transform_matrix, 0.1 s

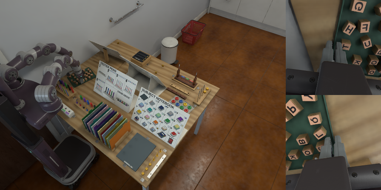R 509 65 35, 0 1 -100, -40 -92 -1, 9. L 583 218 36, 1 0 -100, -39 -92 0, 8. Base. Camera -311 -1144 1420, 53 35 -77, 51 -86 -3
right matrix: 0.918 -0.396 -0.003 0.509 -0.396 -0.918 0.008 0.065 -0.006 -0.006 -1.000 0.035; gripper: 0.009
left matrix: 0.920 -0.391 0.007 0.583 -0.391 -0.920 0.001 0.218 0.006 -0.004 -1.000 0.036; gripper: 0.008
base: 0.000 0.000 0.000

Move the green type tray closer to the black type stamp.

right matrix: 0.918 -0.396 -0.003 0.509 -0.396 -0.918 0.008 0.065 -0.006 -0.006 -1.000 0.029
left matrix: 0.920 -0.391 0.008 0.584 -0.391 -0.920 0.001 0.218 0.007 -0.004 -1.000 0.030; gripper: 0.009
